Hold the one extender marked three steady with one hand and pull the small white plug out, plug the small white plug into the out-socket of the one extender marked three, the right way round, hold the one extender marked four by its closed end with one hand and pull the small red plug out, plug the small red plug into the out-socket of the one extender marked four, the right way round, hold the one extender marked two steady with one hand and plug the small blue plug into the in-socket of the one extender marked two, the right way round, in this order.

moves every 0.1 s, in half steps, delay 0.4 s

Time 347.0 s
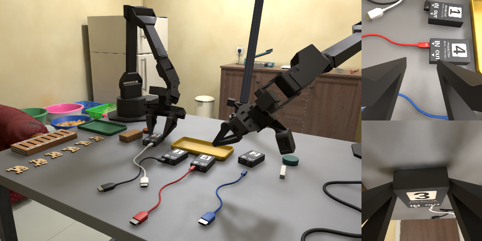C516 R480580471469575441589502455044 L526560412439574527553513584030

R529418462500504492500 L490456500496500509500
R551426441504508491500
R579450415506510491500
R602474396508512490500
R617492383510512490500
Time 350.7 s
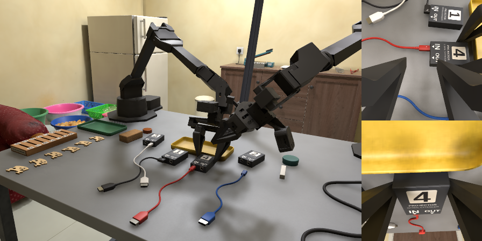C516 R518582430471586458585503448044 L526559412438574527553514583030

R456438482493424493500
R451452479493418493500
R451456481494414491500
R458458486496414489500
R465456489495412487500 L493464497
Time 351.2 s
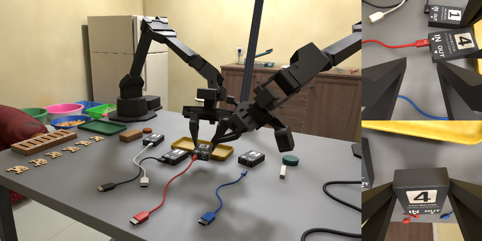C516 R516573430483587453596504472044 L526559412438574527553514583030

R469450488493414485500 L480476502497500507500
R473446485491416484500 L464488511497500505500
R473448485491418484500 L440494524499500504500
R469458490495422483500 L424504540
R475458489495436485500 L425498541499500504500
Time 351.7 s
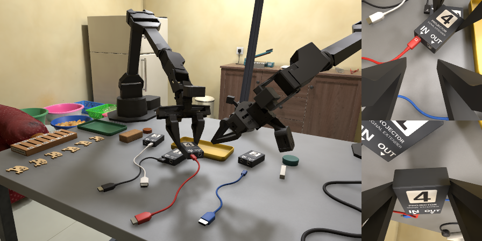C516 R506572428515588456592503538044 L526559412438574527553514583030

R483464487496452489500 L435492533
R492474489496474493500 L456486517
R500478492497488495500 L474484503
hold
hold
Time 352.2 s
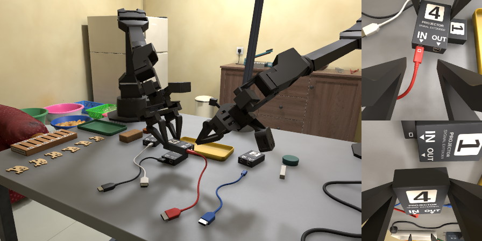C516 R499569428543586472555500583044 L515561418438574527553513584030

hold
hold
L491486496
L491496496499500504500
L491512498
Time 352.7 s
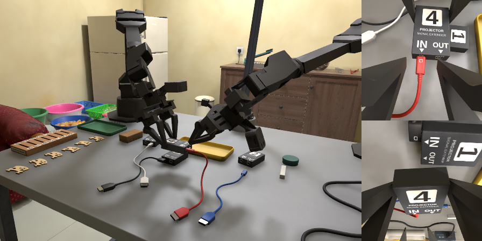C516 R498568428546585476548498587044 L512562420438574527553514584030

L489524498501502504500
L491524498
L493520497
hold
hold
hold
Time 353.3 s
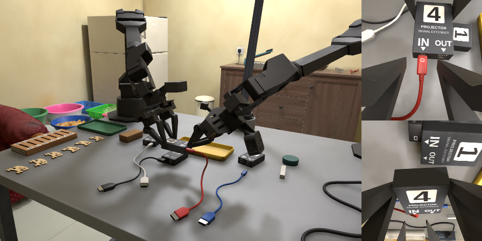C516 R498568428547585476548498587044 L512565420438574527554514583030

hold
L497490496501498504470
hold
hold
hold
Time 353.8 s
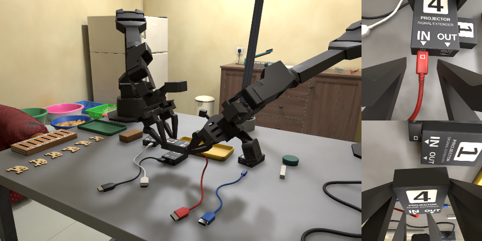C516 R498568428547585476548498587044 L511569420438574528554514583030

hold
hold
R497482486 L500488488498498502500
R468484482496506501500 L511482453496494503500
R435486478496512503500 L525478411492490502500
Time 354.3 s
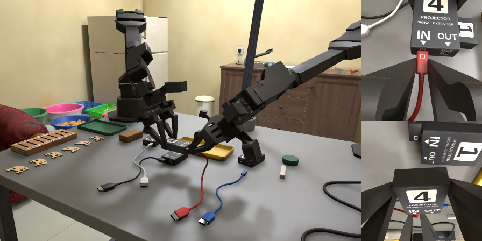C516 R499568428547585476548498588044 L511569420438573528554513583010

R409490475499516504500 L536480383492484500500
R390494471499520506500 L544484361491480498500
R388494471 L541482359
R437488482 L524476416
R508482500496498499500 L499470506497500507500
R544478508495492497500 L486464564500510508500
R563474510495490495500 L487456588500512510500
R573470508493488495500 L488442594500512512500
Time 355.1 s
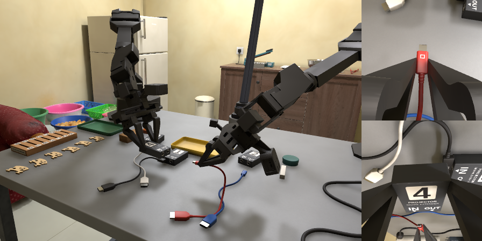C516 R483570425542587473556499583044 L517571401438576520547515587010

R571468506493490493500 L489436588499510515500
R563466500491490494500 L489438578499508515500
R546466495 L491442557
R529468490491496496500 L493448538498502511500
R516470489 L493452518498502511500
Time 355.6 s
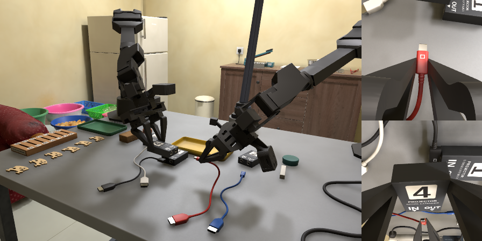C516 R492569427544586476551498586044 L517571413439575525552513585010

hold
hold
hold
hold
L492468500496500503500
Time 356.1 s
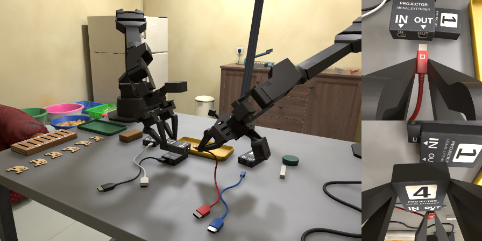C516 R498568428546585477548498588044 L517569424439574528554514583010

L488480500495500497500
L484482501492498491500
L480488504491500487500
L482488504491500487500
L484486503492502491500
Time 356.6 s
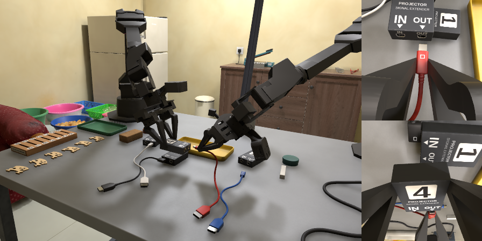C516 R498568428546585477548498588044 L517569423439574528554514583010

L488482500493502495500
hold
hold
L492482500499500504500
hold
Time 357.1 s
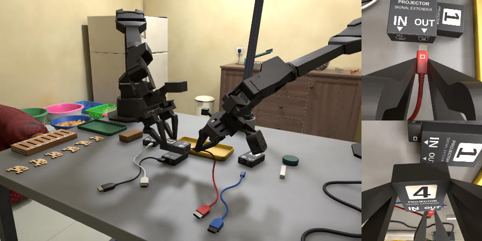C516 R499568428546585476548498588044 L515570424446581524555512583010

hold
L490474502
L490468502497498507500
L487466505495498507500
R508474490 L481464508494498509500
R511474492 L480464514
R513472493493498497500 L481462516
L484462513
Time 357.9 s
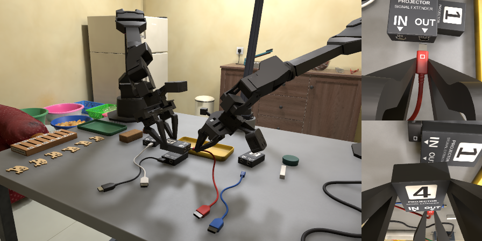C516 R499568428546585476548498588044 L515570424448582523555512583010

L484462513498502509500
hold
hold
R527468495491494494500 L485456497499500515500
R542466496488488490500 L482448483500496518500
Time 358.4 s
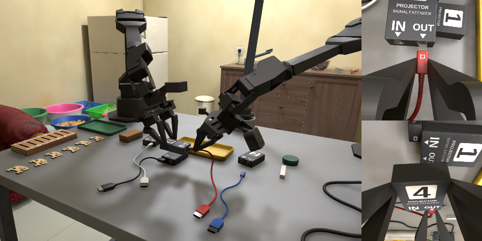C516 R498568428546585477548498588044 L514570425447582521553514583010

R553466502488486490500 L480446483
R567466509490486490500 L479446496501496516500
R580464513492488489500 L474450544503504514500
R590458511493492487500 L467450592505512515500
R599456515 L463448613505516515500
R605456518493490487500 L463446623505518515500
R605456518 L466446625
